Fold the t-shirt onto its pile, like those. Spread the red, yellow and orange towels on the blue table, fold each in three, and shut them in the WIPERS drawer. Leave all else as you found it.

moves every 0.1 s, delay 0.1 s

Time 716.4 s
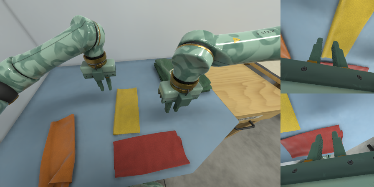C549 R529584302499600500599501516022e600519292 L462584327499600500599501516023e403551296 E500549

L497500497499500500500
hold
R500500500
E498500
E483501
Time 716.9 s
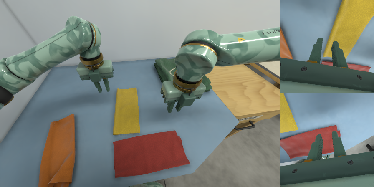C549 R531584302500600500599500516022e602518291 L461584326500600500599500516023e401551294 E500549

E456502
E422504
E391505
E369506
E359507
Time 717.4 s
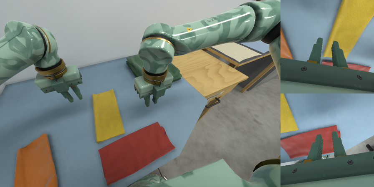C550 R505583308500600500587500548022e576518322 L431583307500600500587500548023e385551257 E480550

E363507
E380506
E409504
E445502
hold
